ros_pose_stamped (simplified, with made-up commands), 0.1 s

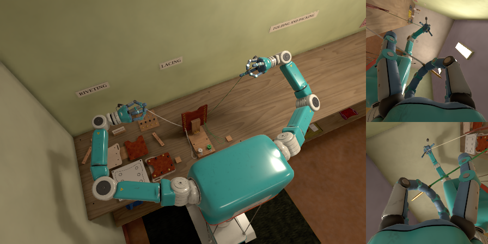R 427 -271 513, 1 100 1, -88 1 -48, 0, tips 0 -6 111, 76 0 121, 0 6 111, -76 0 121. L 433 282 513, -1 -100 1, 88 0 48, 0, tips 0 5 111, 76 0 122, 0 -7 112, -75 0 122. Base. Camera -244 330 1379, 51 -17 -84, -40 -92 -5
right_pose: {position: {x: 0.4272, y: -0.2711, z: 0.5130}, orientation: {x: -0.604, y: 0.360, z: 0.360, w: 0.613}}
right_gripper: {position: 0.0000}
right_thumb: {thumb_x: 0.0000, thumb_y: -0.0062, thumb_z: 0.1110}
right_index: {index_x: 0.0764, index_y: 0.0000, index_z: 0.1212}
right_middle: {middle_x: 0.0000, middle_y: 0.0062, middle_z: 0.1114}
right_ring: {ring_x: -0.0755, ring_y: 0.0000, ring_z: 0.1213}
left_pose: {position: {x: 0.4327, y: 0.2817, z: 0.5126}, orientation: {x: 0.606, y: 0.357, z: -0.366, w: 0.609}}
left_gripper: {position: 0.0000}
left_thumb: {thumb_x: 0.0000, thumb_y: 0.0050, thumb_z: 0.1114}
left_index: {index_x: 0.0757, index_y: 0.0000, index_z: 0.1223}
left_middle: {middle_x: 0.0000, middle_y: -0.0065, middle_z: 0.1120}
left_ring: {ring_x: -0.0755, ring_y: 0.0000, ring_z: 0.1220}
base: {forward: 0.0000, left: 0.0000, turn_left: 0.000}

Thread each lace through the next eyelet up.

right_pose: {position: {x: 0.4086, y: -0.2872, z: 0.5702}, orientation: {x: -0.569, y: 0.332, z: 0.377, w: 0.651}}
right_thumb: {thumb_x: 0.0000, thumb_y: -0.0008, thumb_z: 0.1069}
right_index: {index_x: 0.0769, index_y: 0.0000, index_z: 0.1210}
right_middle: {middle_x: 0.0000, middle_y: -0.0019, middle_z: 0.1056}
right_ring: {ring_x: -0.0752, ring_y: 0.0000, ring_z: 0.1215}
left_pose: {position: {x: 0.4158, y: 0.2976, z: 0.5705}, orientation: {x: 0.567, y: 0.330, z: -0.386, w: 0.649}}
left_thumb: {thumb_x: 0.0000, thumb_y: -0.0016, thumb_z: 0.1061}
left_index: {index_x: 0.0756, index_y: 0.0000, index_z: 0.1223}
left_middle: {middle_x: 0.0000, middle_y: 0.0030, middle_z: 0.1054}
left_ring: {ring_x: -0.0761, ring_y: 0.0000, ring_z: 0.1215}
base: {forward: 0.0002, left: 0.0000, turn_left: 0.000}
